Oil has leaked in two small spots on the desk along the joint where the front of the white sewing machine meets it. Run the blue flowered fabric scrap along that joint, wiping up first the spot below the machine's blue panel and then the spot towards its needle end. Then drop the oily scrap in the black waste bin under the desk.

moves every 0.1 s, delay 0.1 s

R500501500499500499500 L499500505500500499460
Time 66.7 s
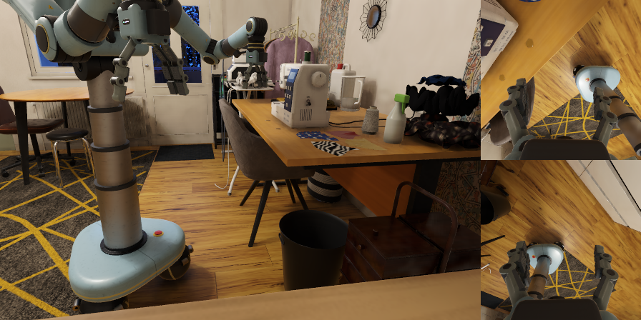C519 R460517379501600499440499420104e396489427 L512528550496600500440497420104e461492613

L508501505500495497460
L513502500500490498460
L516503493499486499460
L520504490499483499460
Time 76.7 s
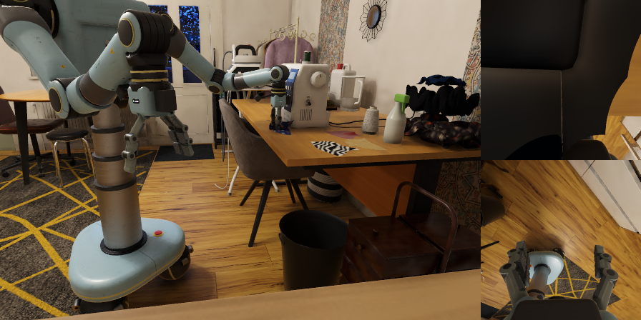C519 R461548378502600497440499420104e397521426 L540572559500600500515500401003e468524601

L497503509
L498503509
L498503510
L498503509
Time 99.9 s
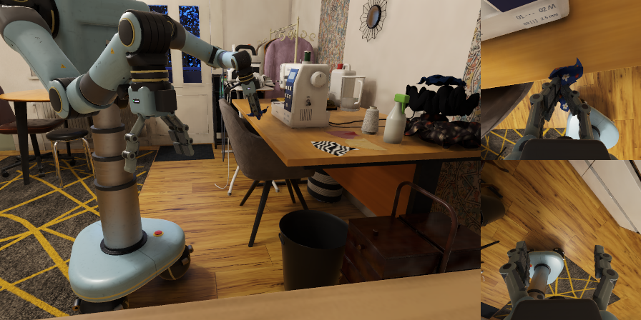C519 R461548378502600498440499420104e397521426 L515556559531594513493515401003e463497629

L477521455490511485500
L480531458490510485500
L484540464491509486500
L489543471492508487500
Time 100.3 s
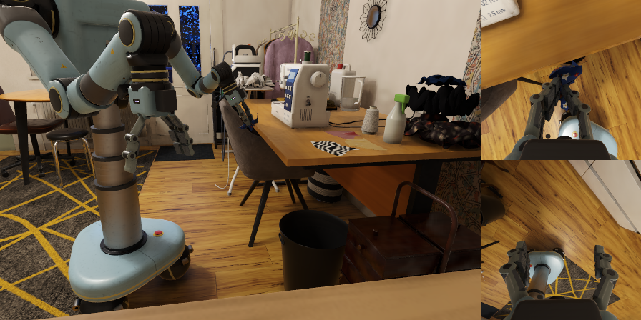C519 R461548378502600498440499420104e397521426 L507565540549587493480504402002e442532616

L493538480494506490500
L495528488496505493500
L497516495
L498507500499501499500
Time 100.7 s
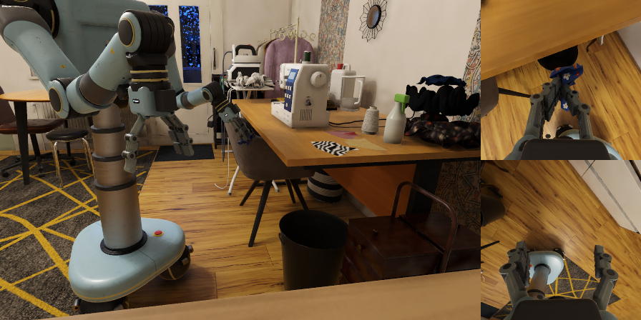C519 R461548378502600498440499420104e397521426 L504577532559579483472500404002e418546604

hold
hold
hold
hold
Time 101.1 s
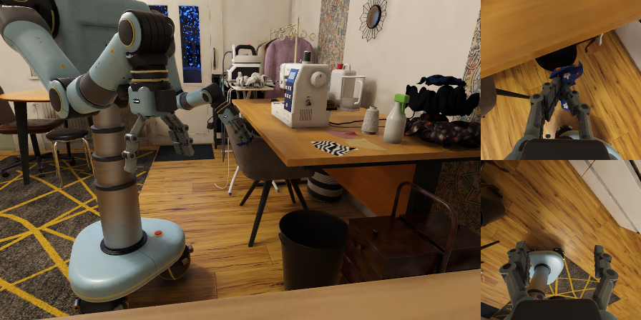C519 R461548378502600498440499420104e397521426 L504578532559579482472499404002e417546604

hold
L500502503
L501502503
hold
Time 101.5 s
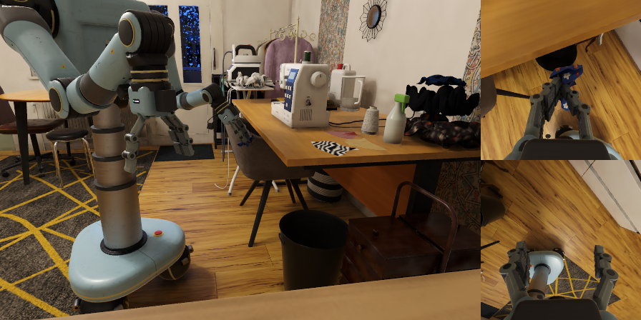C519 R461548378502600498440499420104e397521426 L504578532559579482472499404002e417546604

hold
hold
hold
hold
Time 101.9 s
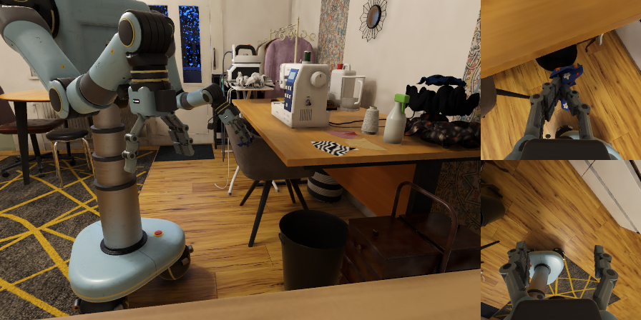C519 R461548378502600498440499420104e397521426 L505578532559579482472499404002e417546604

hold
hold
R498502501 L499503502
R498507501e508494494 L499508502e505514484
